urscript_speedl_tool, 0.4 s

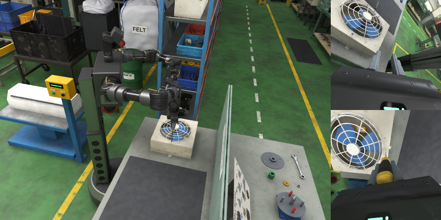R 97 1101 1288, 0 100 0, 11 0 -99, 29. L 66 1083 1702, -30 54 -79, -90 -43 4, 30. Base. Camera 1363, 2 60 80, 100 -4 0

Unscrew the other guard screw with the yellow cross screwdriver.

speedl(in_tool([0.001, -0.002, 0.000, 0.00, 0.00, 2.14]), a=5) # right
rq_move(255) # right
speedl(in_tool([0.000, 0.000, 0.000, 0.00, 0.00, 0.00]), a=5) # left
rq_move(186) # left
set_base([0.000, 0.000, 0.000])
